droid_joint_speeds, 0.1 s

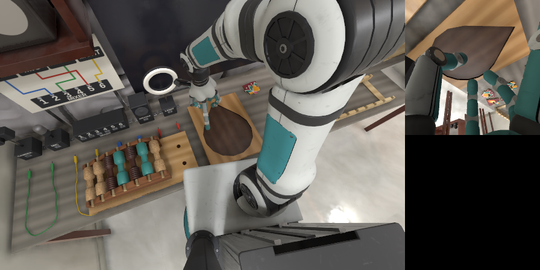R joints -19 9 128 -13 46 106, 446 90 213, 3 -16 -99, 20 -97 16, 36, tips 0 -26 147, 113 -37 129, 15 21 147, -15 21 147, -113 -37 129. Torso joints 679. Base. Camera 2 178 844, 43 -7 -90, -16 -99 0

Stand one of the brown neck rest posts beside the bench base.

[0.42, 0.48, -0.31, -0.07, -0.23, -0.35, 0.78, 0.000, 0.000, 0.000, 0.000, 0.000, 0.000, 0.000, 0.000, 0.000, 0.000, 0.000, 0.000, 0.000, 0.000, 0.000, 0.000, 0.000, 0.000, 0.00]
